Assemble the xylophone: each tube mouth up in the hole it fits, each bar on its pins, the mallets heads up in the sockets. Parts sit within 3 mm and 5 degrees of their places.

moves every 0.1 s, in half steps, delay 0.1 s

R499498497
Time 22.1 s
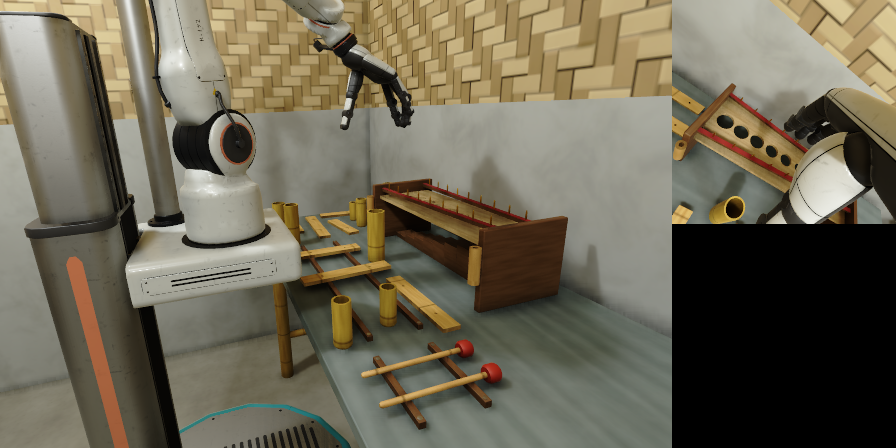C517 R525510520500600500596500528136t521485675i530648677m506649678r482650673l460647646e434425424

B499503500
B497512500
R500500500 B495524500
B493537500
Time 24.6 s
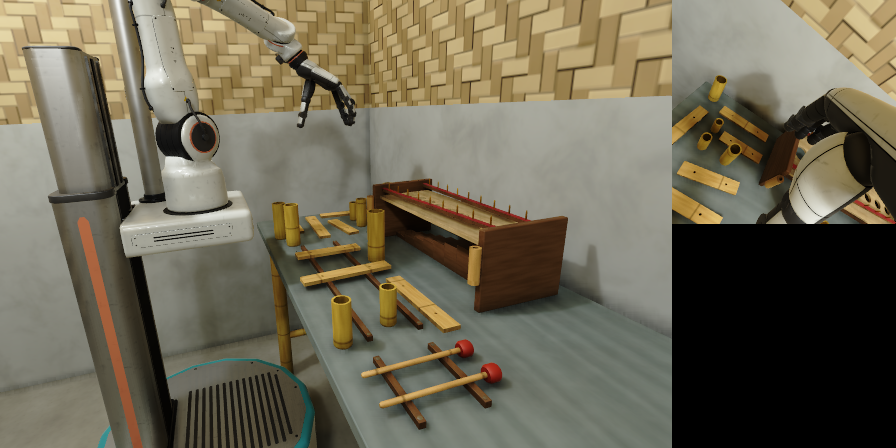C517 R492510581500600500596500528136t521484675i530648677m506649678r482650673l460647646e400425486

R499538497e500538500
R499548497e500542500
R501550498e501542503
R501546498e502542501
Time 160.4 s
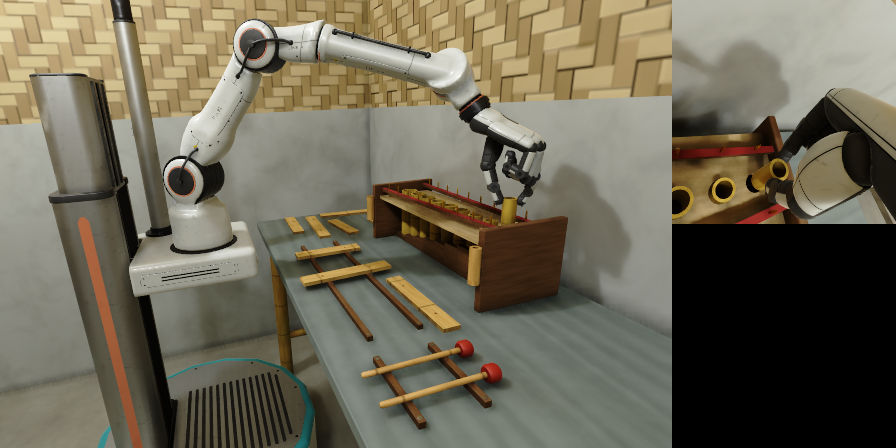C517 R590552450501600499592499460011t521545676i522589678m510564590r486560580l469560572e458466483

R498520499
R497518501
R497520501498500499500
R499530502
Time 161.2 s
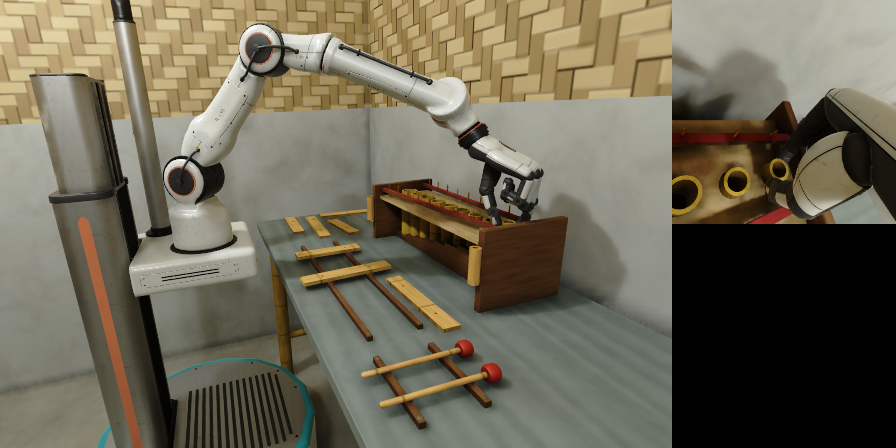C517 R590565450501600499592498460011t521545676i522589678m510564590r486560580l469560572e461468482

hold
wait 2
R498498499t502512497i502488497
Rt501500500i500499500
Rt500499500i500501500
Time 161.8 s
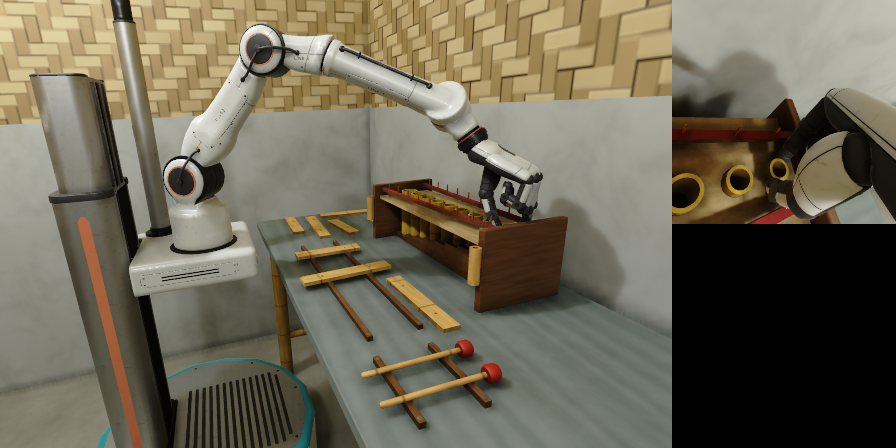C517 R590566450501600499592498460011t521545676i522590678m510564590r486560580l469560572e461468482

Rt500498500i500501500
Rt500498500i500501500
Rt500497500i500502500
R497498501t500495500i500505499m500498504r500500504l501498504
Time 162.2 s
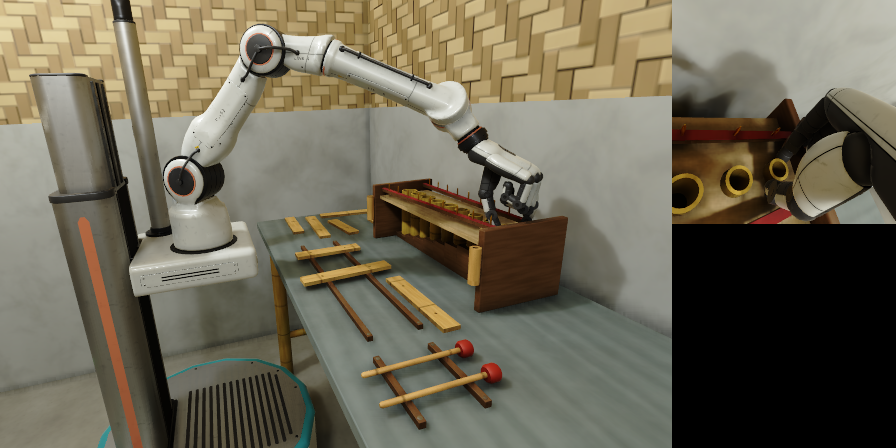C517 R590566450501600499592498460015t521542676i522592679m510564590r486560580l469560572e461468482

Rt500494500m500499505r500498505l500498504
Rt500494500i500502500m499498511r500496506l501497508
Rm499499510r500498508l500499505
Rt500501500m499500509r500499509l501498508
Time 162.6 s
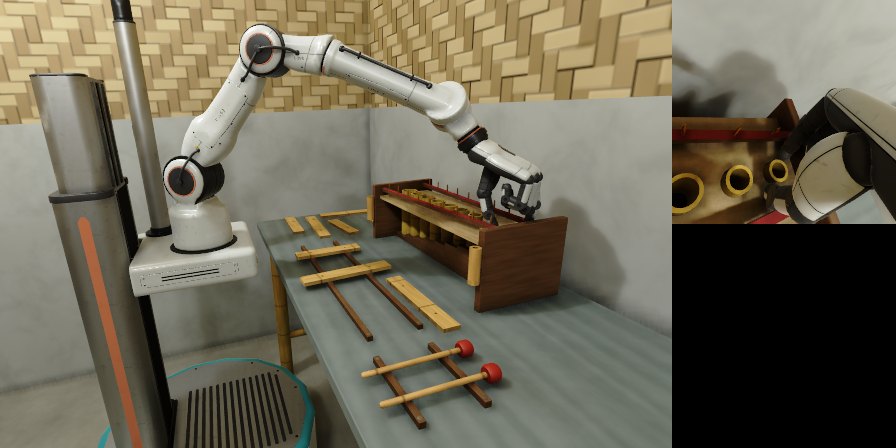C517 R590566450501600499592498460022t521536676i522597678m509561598r486557586l469556579e461468482

Rt500508499i500494499m500501503r500501504l501499503
Rt501514498i501489497m500501496r500501497l501500498
Rt500499501i499500500m500500502r500500501l500500501
Rt500494501i499505501m500500503
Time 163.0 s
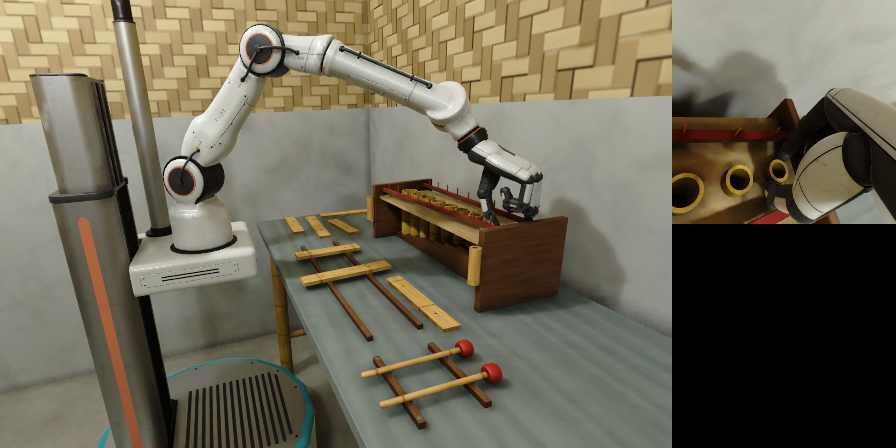C517 R590566450501600499592498460012t522543676i522591677m509562601r486557590l470556581e461468482

Rt500493501i499506501
Rt500495500i500502500m500500501
R497492501
R497478501i500499500
